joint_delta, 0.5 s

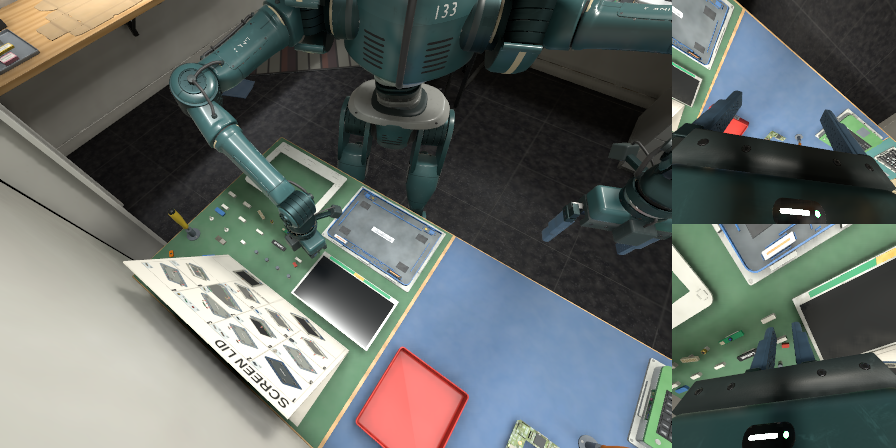R joints 84 33 -114 92 -96 64 -80, 459 -156 52, -1 0 -100, 61 79 -1, 23. L joints 126 66 -122 101 -76 89 -149, 437 368 296, 0 0 -100, 0 100 0, 110. Torso joints 458. Base. Camera 755 20 802, -45 -15 -88, -23 97 -4

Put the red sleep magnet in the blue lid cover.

R477512511401527485444500 L496501499502497496501500
